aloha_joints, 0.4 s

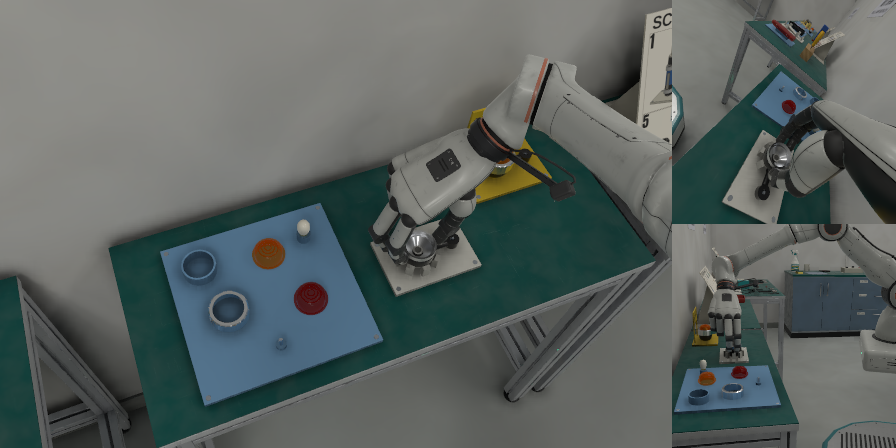R joints -9 44 74 12 89 -142, 644 222 43, 0 1 -100, -34 94 1, 46, tips 21 32 177, 34 101 178, 9 98 177, -15 61 79, -31 59 72. Torso joints 396. Camera 147 393 880, 53 -4 -84, -2 -100 4
[-0.152, 0.761, 1.287, 0.216, 1.552, -2.482, 0.34, 0.021, 0.032, 0.177, 0.034, 0.101, 0.178, 0.009, 0.098, 0.177, -0.015, 0.061, 0.079, -0.031, 0.059, 0.072, 0.396]

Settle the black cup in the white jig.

[-0.153, 0.760, 1.290, 0.218, 1.548, -2.482, 0.40, 0.021, 0.029, 0.177, 0.034, 0.105, 0.178, 0.009, 0.103, 0.177, -0.015, 0.061, 0.079, -0.030, 0.059, 0.072, 0.396]
